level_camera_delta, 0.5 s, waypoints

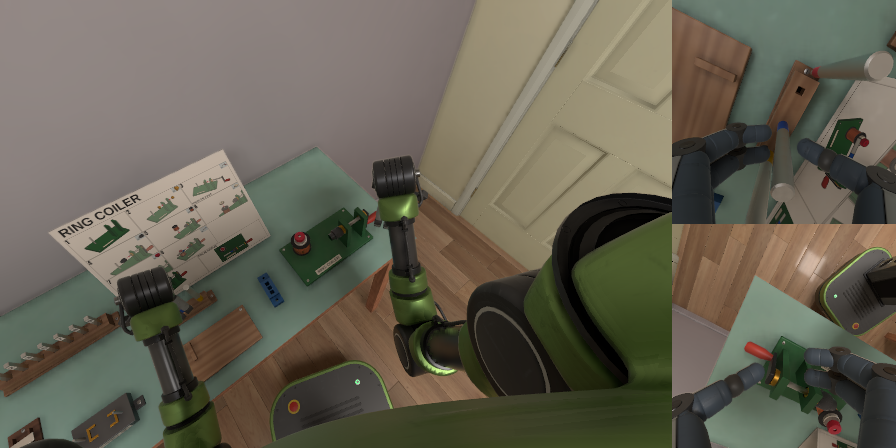R 133 637 440, 1 100 0, -28 0 -96, 37, tips 0 -27 129, 12 27 131, -12 27 131. L -409 729 217, -1 100 1, -85 -1 52, 25, tips 0 21 129, 12 -20 131, -12 -20 131. Base. Camera 792, 0 84 54, 100 0 0

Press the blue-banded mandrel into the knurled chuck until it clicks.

R500500500500500500501t500501500i500500500m500500500 L500500500500500500482t500490500i500509500m500509500 B500500500
